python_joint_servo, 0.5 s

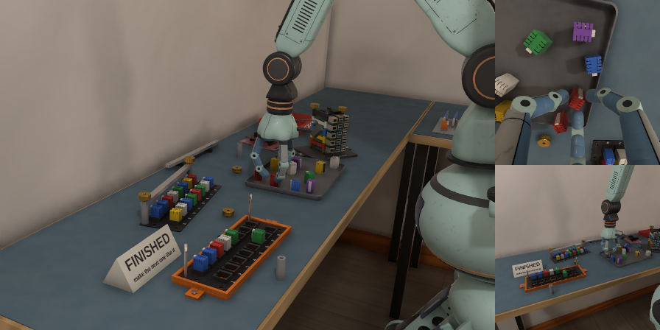R joints -6 29 120 -2 22 -65, 397 44 37, 0 0 -100, 30 95 0, 28, tips 0 -22 147, 19 11 147, -19 11 146. Torso joints 275. Base. Camera -42 1105 465, 41 -85 -34, -89 -45 5
arm.servo_j([-0.101, 0.512, 2.097, -0.028, 0.392, -1.143])
arm.gripper.move(0.028)
arm.move_thumb(0.000, -0.022, 0.147)
arm.move_index(0.019, 0.011, 0.147)
arm.move_middle(-0.019, 0.011, 0.146)
torso.move(0.275)
base.move(0.000, 0.000, 0.000)

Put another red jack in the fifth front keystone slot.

arm.servo_j([-0.101, 0.524, 2.096, -0.029, 0.380, -1.142])
arm.gripper.move(0.004)
arm.move_thumb(0.000, -0.014, 0.145)
arm.move_index(0.012, 0.006, 0.145)
arm.move_middle(-0.012, 0.007, 0.145)
